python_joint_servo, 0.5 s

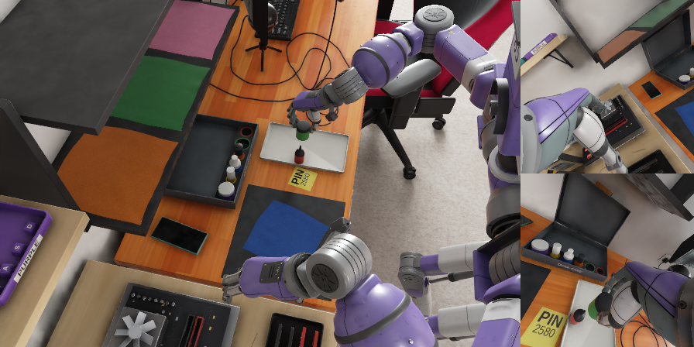R joints 112 64 -90 120 -134 78 -99, 526 -260 148, 0 0 -100, 94 -34 0, 33, tips 15 23 124, 24 71 125, 6 71 125, -10 42 56. L joints 134 73 -75 111 81 -86 37, 509 315 362, 0 0 -100, -100 0 0, 96, tips 15 12 123, 21 -106 124, 4 -106 125, -13 -107 122. Torso joints 368. Base. Camera 447 596 1128, 14 -56 -82, -97 -22 -1
right.servo_j([1.963, 1.117, -1.575, 2.089, -2.332, 1.353, -1.720])
right.gripper.move(0.033)
right.move_thumb(0.015, 0.023, 0.124)
right.move_index(0.024, 0.071, 0.125)
right.move_middle(0.006, 0.071, 0.125)
right.move_ring(-0.010, 0.042, 0.056)
left.servo_j([2.344, 1.266, -1.307, 1.930, 1.412, -1.492, 0.654])
left.gripper.move(0.096)
left.move_thumb(0.015, 0.012, 0.123)
left.move_index(0.021, -0.106, 0.124)
left.move_middle(0.004, -0.106, 0.125)
left.move_ring(-0.013, -0.107, 0.122)
torso.move(0.368)
base.move(0.000, 0.000, 0.000)

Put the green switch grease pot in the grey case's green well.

right.servo_j([1.972, 0.930, -1.543, 1.641, -2.181, 1.077, -2.170])
right.gripper.move(0.018)
right.move_thumb(0.016, 0.036, 0.121)
right.move_index(0.023, 0.063, 0.124)
right.move_middle(0.006, 0.064, 0.123)
